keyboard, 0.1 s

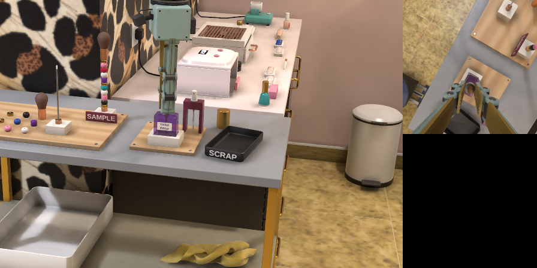R -61 508 1551, 0 100 0, -20 0 98, 25. Camera 1424, 2 35 93, 100 -4 0

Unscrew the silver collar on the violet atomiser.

> q9 x25
